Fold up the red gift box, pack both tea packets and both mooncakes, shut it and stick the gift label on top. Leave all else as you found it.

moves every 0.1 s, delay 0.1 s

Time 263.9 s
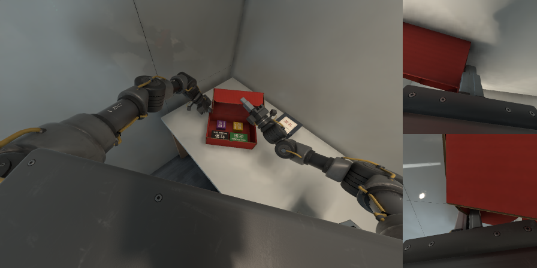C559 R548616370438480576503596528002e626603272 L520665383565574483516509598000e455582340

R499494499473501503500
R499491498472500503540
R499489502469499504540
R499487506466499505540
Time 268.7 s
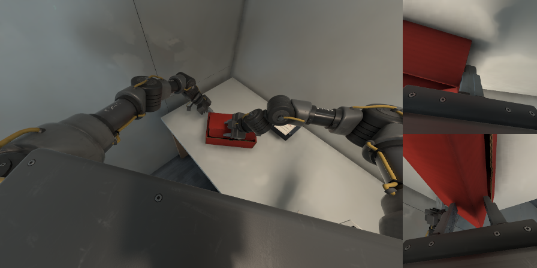C559 R531645344461583541489540409053e616572300 L520665384565574485513509599000e452582341

R498510484507501500500
R498509481
R498514483
R498518488
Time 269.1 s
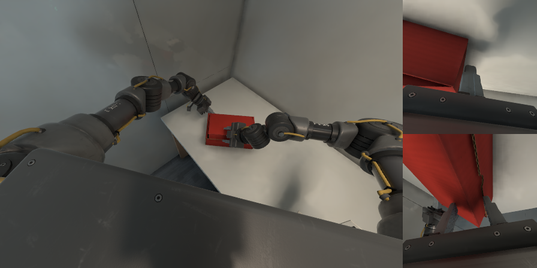C559 R530650338462579549489548413052e619580295 L520665383565574485513509599000e452582340

R498518492
R499514496
R500510498
R500508499
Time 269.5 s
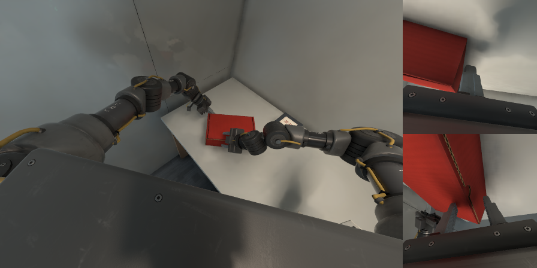C559 R529656336462579549489548413052e619586292 L520665383565574485513509599000e452582340

R500507499
R500506500
hold
R501495499e500491505 L495493504
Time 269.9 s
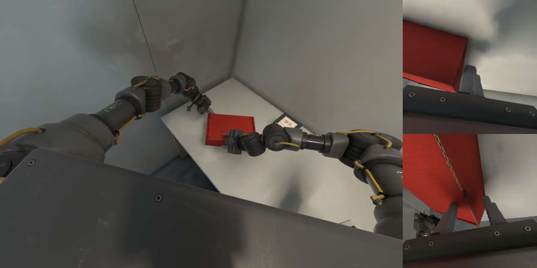C559 R529658336462578549489549414053e619588291 L520665384565574485513509599000e452582341

R502478499 L485480512
R509465504 L479466515
R519464511 L479459511
R528471517 L482456505
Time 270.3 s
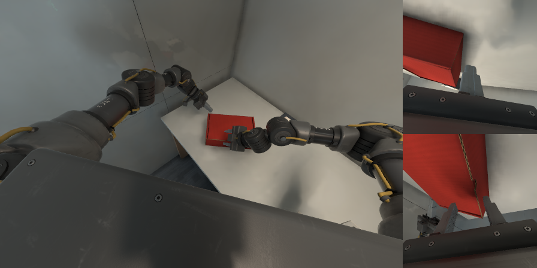C559 R531651336462579549489549413052e620582293 L515658387565574485513509599000e447578342

R532476521 L484455503
R528483518 L488464502
R514491510 L494482501
L498495499
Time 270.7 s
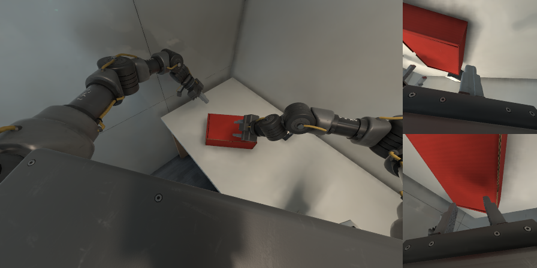C559 R542641343462579549489548413052e628572291 L508642389565574485513508599000e434568346

hold
hold
hold
hold
R501500499
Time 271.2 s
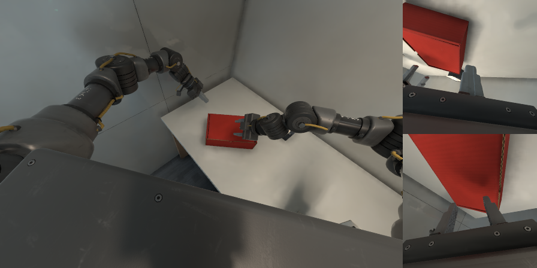C559 R543640344462579549489548413052e628571291 L508640389565574485513509599000e433568346

L501500499
hold
hold
hold
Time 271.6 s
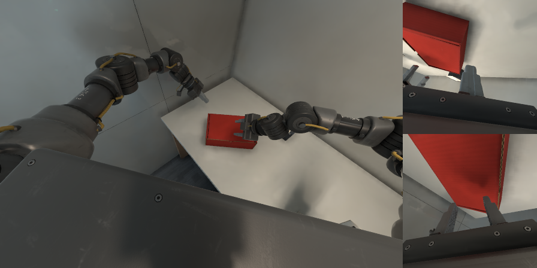C559 R543640344462579549489548413052e628571290 L508640388565574485513509599000e433568346

R521503497508500499478 L504498494512510504536
R543505495517501497500e537516451 L508497488524521509500e495479505
R558506492521502496500 L512495484529528512500
R560504491522502496500 L513493483528530514500
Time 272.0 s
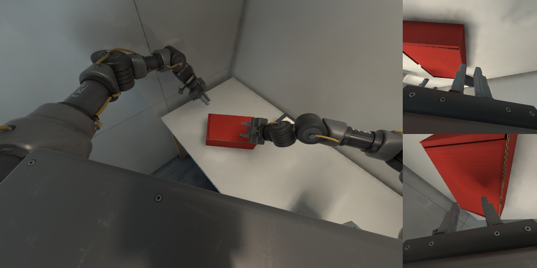C559 R554642342464572559490560421037e636575281 L511640385557582490531491595025e433564346

R560505492522502496500 L512494484526532515500
R557505493522502495500 L509495486524532515500
R557505494522503495500 L508496486522533516500
R557504493522504494500e509509455 L509495485520533517500
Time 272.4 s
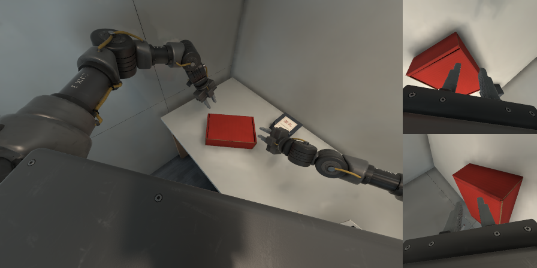C559 R577644340470554579492581442030e648582255 L515638379536593501571472564036e439553348

R559506491522505494500e505509463 L511493484518535519500
R557509489521505494500e500513471 L511493485515534520500
R556513486521505493500e496518475 L510493485513535521500
R551515488520505493500e491523483 L509493486510533520500
